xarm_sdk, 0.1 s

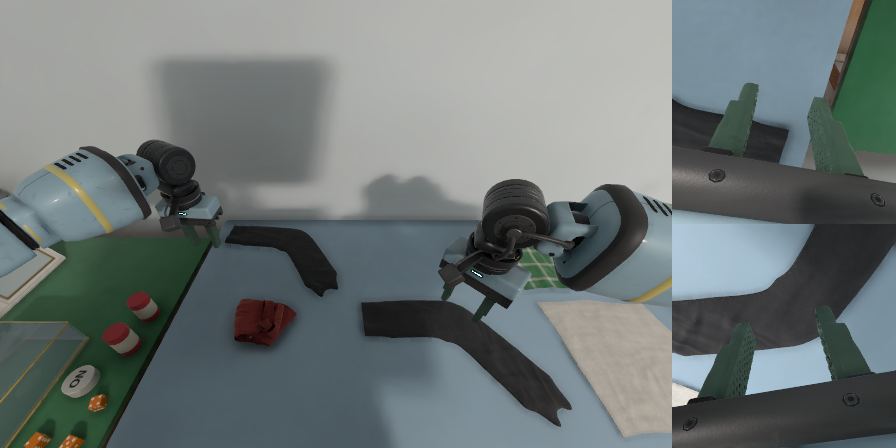R 454 -230 927, 0 0 -100, 74 67 0, 49. L 627 308 918, 5 0 -100, 8 100 1, 40. Base. Head 0 40. Camera 192 0 1337, 77 0 -64, 0 -100 0
right.set_servo_cartesian([453.6, -230.1, 927.0, -179.7, 0.0, 132.3])
right.set_gripper_position(376)
left.set_servo_cartesian([627.0, 308.5, 917.7, 179.7, 2.6, 175.6])
left.set_gripper_position(313)
base.move(0.0, 0.0, 0.0)
head.move(0.1, 40.0)

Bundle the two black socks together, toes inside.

right.set_servo_cartesian([458.5, -179.5, 924.0, -179.7, 0.0, 130.1])
right.set_gripper_position(345)
left.set_servo_cartesian([629.6, 311.8, 916.7, 180.0, 4.1, 175.4])
left.set_gripper_position(290)
base.move(-0.1, 0.0, 0.0)
